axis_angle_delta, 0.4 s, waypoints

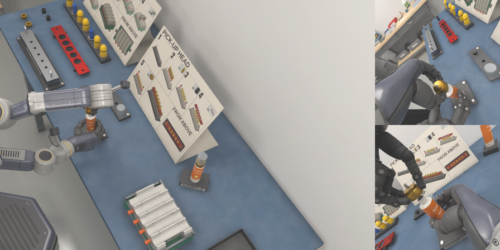R 476 -87 938, 61 73 -29, 77 -64 1, 28, tips 15 26 124, 21 69 125, 4 70 125, -12 68 122, -28 65 109. L 477 -84 1019, 0 0 -100, -2 -100 0, 25, tips 17 -25 124, 25 -65 125, 7 -64 125, -10 -43 56, -22 -42 51. Base. Camera 57 -897 2268, 44 38 -82, 78 -60 14

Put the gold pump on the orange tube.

right position: 0.0 0.0 0.0; rotation: 0.53 0.84 -0.04 0.1; gripper: 1.4; thumb: 0.2 1.8 -0.5; index: -0.1 -1.2 -0.3; middle: 0.0 -0.6 -0.2; ring: 0.0 -0.2 0.0; little: 0.0 0.0 0.0
left position: 0.0 0.0 -2.0; gripper: 1.0; thumb: 0.4 -3.8 -1.6; index: -0.4 1.9 -0.7; middle: -0.1 1.9 -0.9; ring: 0.0 0.1 0.0; little: 0.1 0.0 0.0
base: 0.0 0.0 0.0
